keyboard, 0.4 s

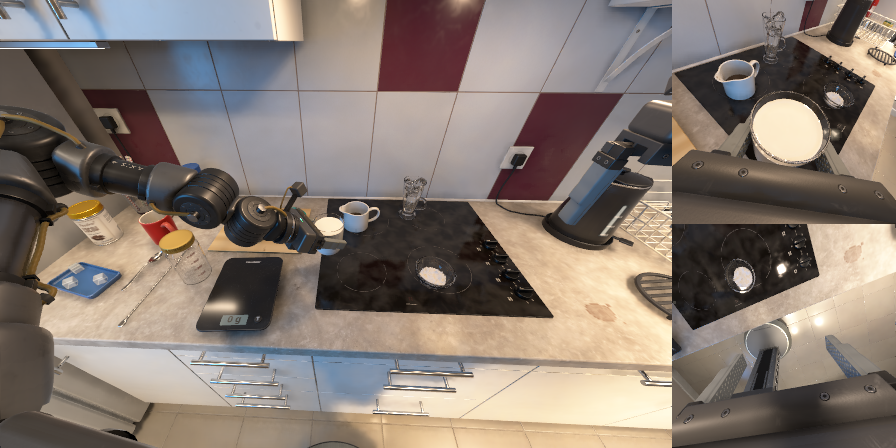R 351 163 212, 0 100 0, 98 0 -19, 110. L -10 371 415, 70 55 45, 53 1 -85, 71. Base. Head 11 39. Camera 514, 0 63 78, 100 0 0

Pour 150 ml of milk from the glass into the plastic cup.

L> a73 r43 w27 q4 j1 x12
